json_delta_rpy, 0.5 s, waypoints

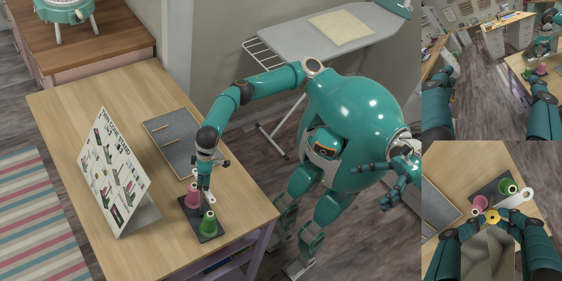R 605 -114 1035, -1 -1 -100, 61 79 -1, 19, tips 0 -19 145, 12 18 147, -12 16 146. L 356 297 1313, 90 -24 -38, -35 -89 -28, 126, tips 0 75 145, 12 -74 147, -12 -74 147. Base. Camera 1137 537 2207, -43 -51 -75, -81 58 7

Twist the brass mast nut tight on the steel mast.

{"right": {"position": {"x": -2.6, "y": 1.6, "z": 0.5}, "rotation": {"roll": -0.5, "pitch": -0.8, "yaw": -64.2}, "grip": 0.02, "thumb": {"thumb_x": 0.0, "thumb_y": 10.0, "thumb_z": -4.0}, "index": {"index_x": 0.0, "index_y": -8.0, "index_z": -3.0}, "middle": {"middle_x": 0.0, "middle_y": -4.0, "middle_z": -2.0}}, "left": {"position": {"x": -0.4, "y": 0.4, "z": 0.3}}, "base": {"forward": 0.0, "left": 0.2, "turn_left": 0.0}}
